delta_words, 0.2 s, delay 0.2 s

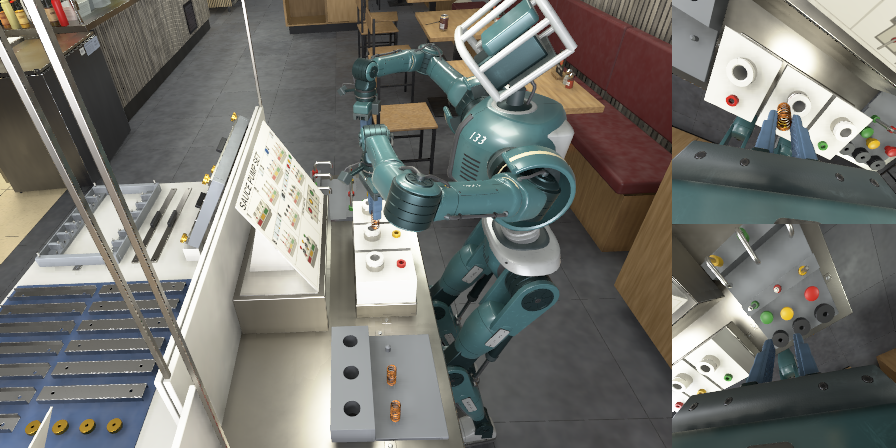R 61 650 1311, 0 100 0, 35 0 94, 27. L 62 677 922, 0 100 -1, -29 1 96, 19. Base. Camera 913, -4 61 79, 100 6 0

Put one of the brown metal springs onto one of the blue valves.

R right 0 tipaway 0 L left 4 up 1 away 99 tipaway 0 close 19
